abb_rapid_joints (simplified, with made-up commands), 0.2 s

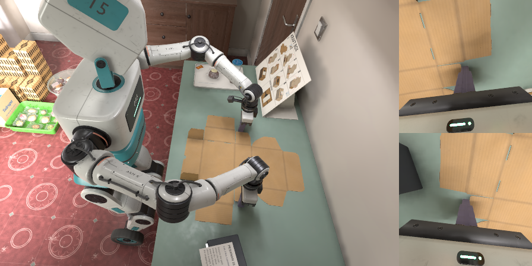R joints 99 25 -115 68 -77 76 -139, 574 -208 15, 0 -6 -100, 3 100 -6, 0. L joints 97 20 -114 63 -76 77 -143, 584 178 14, 0 5 -100, 3 100 5, 0. Torso joints 331. Base. Camera 387 -590 927, -1 62 -78, 100 8 5
T_ROB_R: MoveAbsJ [99.0,25.4,-115.2,68.0,-76.5,76.0,-139.2], v10, fine, tool0;
T_ROB_R: g_MoveTo 0.0;
T_ROB_L: MoveAbsJ [97.4,20.2,-113.9,62.6,-75.9,76.7,-142.6], v10, fine, tool0;
T_ROB_L: g_MoveTo 0.0;
Set_torso [331.2];
Set_base [0.0,0.0,0.0];

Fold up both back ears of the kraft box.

T_ROB_R: MoveAbsJ [98.8,24.7,-115.0,67.8,-76.5,75.9,-138.6], v30, fine, tool0;
T_ROB_R: g_MoveTo 0.2;
T_ROB_L: MoveAbsJ [97.9,19.2,-115.1,62.3,-74.6,75.9,-142.4], v30, fine, tool0;
T_ROB_L: g_MoveTo 0.2;
